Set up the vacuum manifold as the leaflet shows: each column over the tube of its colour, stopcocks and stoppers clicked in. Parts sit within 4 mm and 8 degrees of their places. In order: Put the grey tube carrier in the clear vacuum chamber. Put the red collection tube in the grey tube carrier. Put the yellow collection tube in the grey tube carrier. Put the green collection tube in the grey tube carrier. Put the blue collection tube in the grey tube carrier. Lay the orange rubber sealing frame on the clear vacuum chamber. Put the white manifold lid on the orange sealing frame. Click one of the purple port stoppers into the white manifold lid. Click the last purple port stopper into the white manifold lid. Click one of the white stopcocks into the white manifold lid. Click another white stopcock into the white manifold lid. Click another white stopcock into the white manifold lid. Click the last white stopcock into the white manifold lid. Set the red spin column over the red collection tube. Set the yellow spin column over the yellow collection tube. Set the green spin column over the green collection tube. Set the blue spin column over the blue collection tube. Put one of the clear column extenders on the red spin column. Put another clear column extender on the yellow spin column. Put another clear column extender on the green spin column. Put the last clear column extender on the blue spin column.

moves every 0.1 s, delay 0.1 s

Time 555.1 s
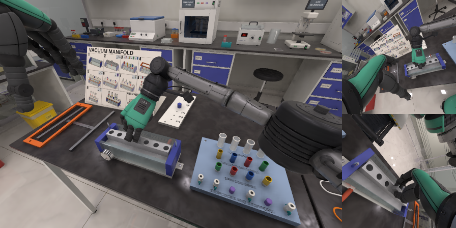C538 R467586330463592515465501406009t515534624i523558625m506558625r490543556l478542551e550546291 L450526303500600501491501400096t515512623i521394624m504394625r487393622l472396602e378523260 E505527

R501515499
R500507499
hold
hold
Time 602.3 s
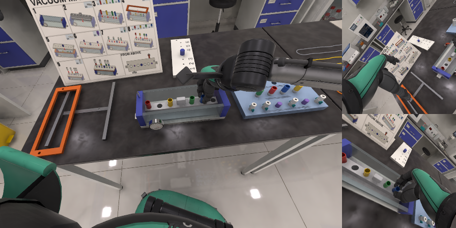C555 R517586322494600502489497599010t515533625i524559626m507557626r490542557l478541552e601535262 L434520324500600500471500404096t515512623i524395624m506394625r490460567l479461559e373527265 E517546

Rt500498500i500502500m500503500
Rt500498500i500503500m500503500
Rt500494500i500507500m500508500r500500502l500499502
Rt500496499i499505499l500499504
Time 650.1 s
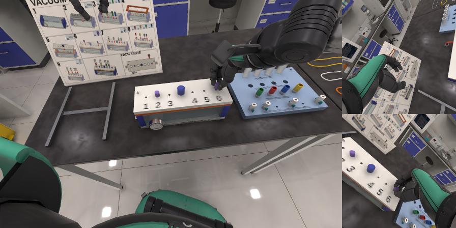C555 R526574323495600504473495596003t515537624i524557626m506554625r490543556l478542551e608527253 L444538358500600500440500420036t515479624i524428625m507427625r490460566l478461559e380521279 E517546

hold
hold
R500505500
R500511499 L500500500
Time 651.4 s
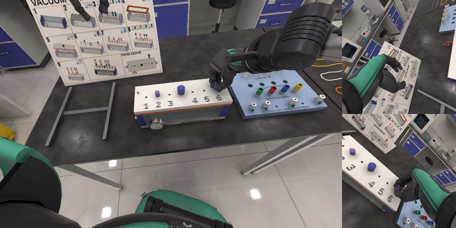C555 R526576323495600505473494596002t514538624i525557626m506552624r490543556l478542551e608529253 L444538358500600500440500420036t515479624i524428625m507427625r490460566l478461559e380521279 E517546

R500498500
hold
Rt502514495i497490496m500495498
hold
Rt502511496i497492497m500496498
R500500500t500504499i499497499m500499499
Rt500499500i500501500m500501500
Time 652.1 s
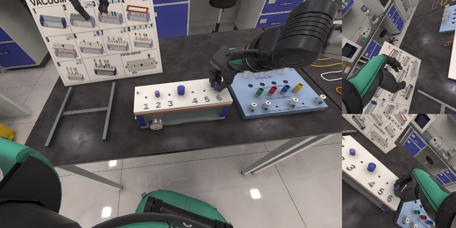C555 R526575323495600504473495596004t514537624i525558626m506553625r490543556l478542551e608529253 L444538358500600500440500420036t515479624i524428625m507427625r490460566l478461559e380521279 E517546

Rt500499500m500501500
Rt500499500i500502500m500502500
Rt500498500i500502500m500503500
Rt500495500i500506500m500507500r500499501l500499501
Rt501492500i500508499m500512500r500500503l500500503
R500498500t501494500i499505499r500498506l500499504
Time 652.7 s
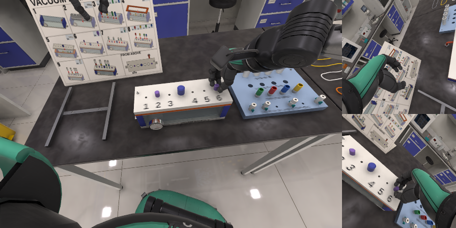C555 R526575323495600504473495596013t514533624i525563626m506559624r490543557l478541552e608529253 L444538358500600500440500420036t515479624i524428625m507427625r490460566l478461559e380521279 E517546

R500488499i498501500m500504501r500499503l501497504
R503478499i499499500r500497504l501498504e501488497
R512479497499498500500r500498504l501499504
R523488495499495499500
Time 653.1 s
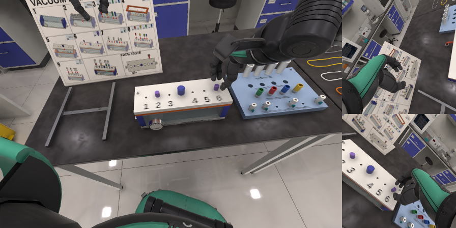C555 R527570323495600504472495596023t515528624i524566626m506566625r490540562l479539557e608527252 L444538358500600500440500420036t515479624i524428625m507427625r490460566l478461559e380521279 E517546

R535502493499492498500r500500502
R543513492499490498500r500501501l500500501
R546522491498489498500r500501501
R544526491498489498500
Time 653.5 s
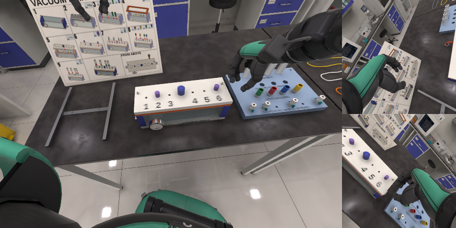C555 R541572320497600502461497592023t515528624i524566625m506565625r490540565l479539559e615528242 L444538358500600500439500420036t515479624i524428625m507427625r490460566l478461559e380521279 E517546

R537528493498490498500
R529529495499492498500
R518526497499495499500e504505488
R508522498
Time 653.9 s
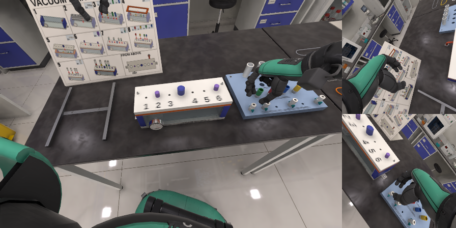C555 R555583318500600501450499587022t515528624i524566625m506565625r490540566l479539560e619532231 L444538358500600500440500420036t515479624i524428625m507427625r490460566l478461559e380521279 E517546

R502518500500499499500
R500517500
R500510500
R500504499
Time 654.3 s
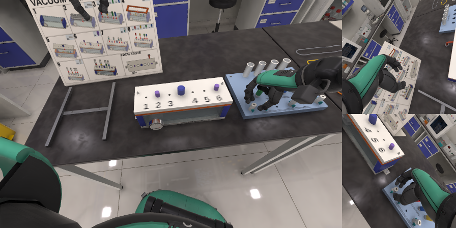C555 R556590317500600500449500586022t515528624i524566625m506565625r490540566l479539560e619534230 L444538358500600500440500420036t515479624i524428625m507427625r490460566l478461559e380521279 E517546

hold
hold
Rt500503500i500497500m500497500
Rt500505500i500495500m500495500
Ri500495500m500495500
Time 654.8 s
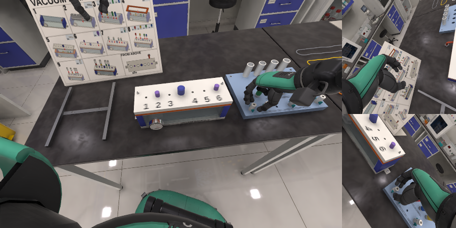C555 R556591317500600500449500586021t515529624i524565625m506565625r490540566l479539560e619534230 L444538358500600500440500420036t515479624i524428625m507427625r490460566l478461559e380521279 E517546

Rt500504500i500494500m500495500
Rt500504500i500494500m500495500
Rt500504500i499494500m500495500
Rt500499500i499499500m500495500
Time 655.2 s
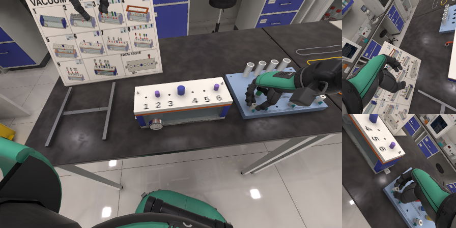C555 R556591317500600500449500586010t515534624i524558626m506558626r490540566l479539560e619534230 L444538358500600500440500420036t515479624i524428625m507427625r490460566l478461559e380521279 E517546

Ri499500499m500495500
Rt501505499i499495499m500499499
Rt501512497i499493498m500498498r500500499l500500498
R500499500t501515496i499492498m500497498r500500497l501500497
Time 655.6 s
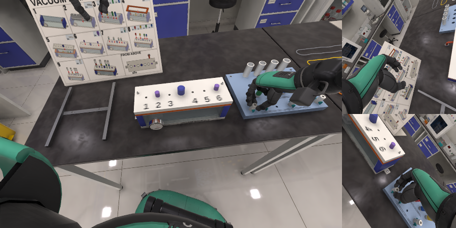C555 R556591317500600500449500586008t515533625i524557626m506554626r490540566l479539560e619534230 L444538358500600500440500420036t515479624i524428625m507427625r490460566l478461559e380521279 E517546

R500492500m500496498
R499483500r500500497l501501497
R494472500i498492497m500495497r500500497
R486464500500500501500l500500498
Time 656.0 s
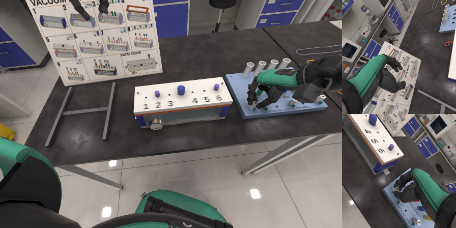C555 R556588317500600500449500586005t515535624i524557626m506555625r490540563l479539556e619534229 L444538358500600500440500420036t515479624i524428625m507427625r490460566l478461559e380521279 E517546

R473459501r500500497l500500498e495485516
R462460501e491481525
R453463501500500500500t502512496r500501497l500501498
R449469500
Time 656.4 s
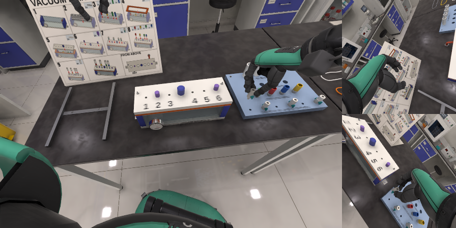C555 R547573318500600500449500586005t514535625i524556626m506555625r490540559l479540554e617528235 L444538358500600500440500420036t515479624i524428625m507427625r490460566l478461559e380521279 E517546

R447473500500500501500
R445477500r499501499l500501499
R444480501501500501500e471484538
R442483501e467482537
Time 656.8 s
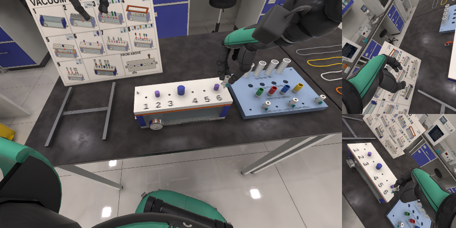C555 R525561317499600500449500586005t515535624i524556626m506555625r490541557l479541552e609522250 L444538358500600500440500420036t515479624i524428625m507427625r490460566l478461559e380521279 E517546

R442487500r500501499l500500499e464483535
R441490500500500501500e459485534
R441495500t502513496i498492497r500501499
R441500500501500501500t502512496
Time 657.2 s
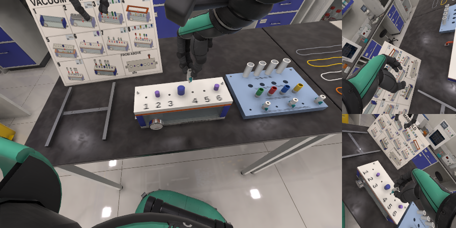C555 R502556318498600500449499586005t515535624i524556626m506555625r490542556l478542551e594515265 L444538358500600500440500420036t515479624i524428625m507427625r490460566l478461559e380521279 E517546

R443510500t502513496
R449518500501500501500t503515495i498491497m499494498e458502521
R464527500t503517494i498490496m499493497e471506514
R481529500501500501500
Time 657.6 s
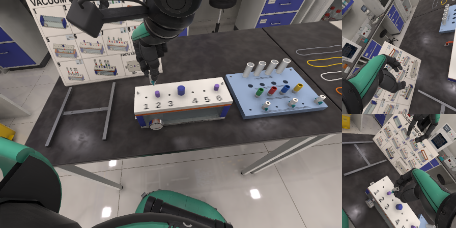C555 R479559318498600500449499586005t515535624i524556626m506555625r490543556l478541551e576514276 L444538358500600500440500420036t515479624i524428625m507427625r490460566l478461559e380521279 E517546

R494521500m500494497
Rt502514496i497491497m500495498
Rt502511496i498493497m500496498
hold
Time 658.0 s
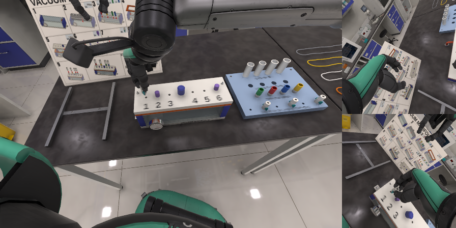C556 R474567318497600500449498586004t515536624i525556626m506554625r490543556l478541551e571517278 L444538358500600500440500420036t515479624i524428625m507427625r490460566l478461559e380521279 E517546

R500500500500501500500
R500502500501504500500i498492498
R500505500501506499500
R499506500501505499500
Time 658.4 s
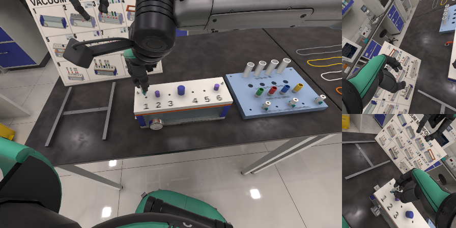C555 R474567318497600501451498587005t515536624i525556626m506554625r490543556l478541551e571517278 L444538358500600500440500420036t515479624i524428625m507427625r490460566l478461559e380521279 E517546

R500507500
R500508500
R501508500
R500505500
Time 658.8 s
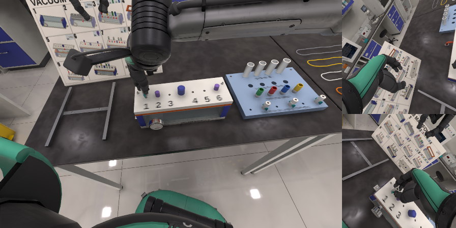C555 R474570318498600502454498589005t515536624i525556626m506554625r490543556l478541551e570517279 L444538358500600500440500420036t515479624i524428625m507427625r490460566l478461559e380521279 E517546

hold
hold
hold
R501504499
